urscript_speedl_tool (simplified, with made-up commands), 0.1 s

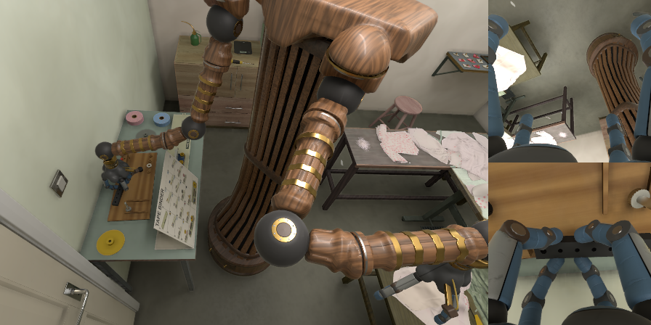R -536 1260 764, -1 100 0, -75 0 -66, 34, tips 0 -27 177, 26 -3 176, -3 27 177, -28 3 176. L 536 738 190, 0 100 0, -91 0 -42, 195, tips 0 110 179, 110 0 179, 0 -110 179, -110 0 179. Base. Camera 1339, 8 79 60, 100 -10 0

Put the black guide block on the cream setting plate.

right: speedl(in_tool([-0.068, -0.198, -0.082, -0.02, 0.00, -0.04]), a=5)
right: rq_move(231)
right: set_thumb([0.000, 0.000, 0.000])
right: set_index([0.000, 0.012, 0.000])
right: set_middle([0.010, 0.000, 0.000])
right: set_ring([0.000, 0.000, 0.000])
left: speedl(in_tool([0.000, 0.000, 0.000, 0.00, 0.00, 0.00]), a=5)
left: rq_move(0)
left: set_thumb([0.000, 0.000, 0.000])
left: set_index([0.000, 0.000, 0.000])
left: set_middle([0.000, 0.000, 0.000])
left: set_ring([0.000, 0.000, 0.000])
set_base([0.000, 0.000, 0.00])
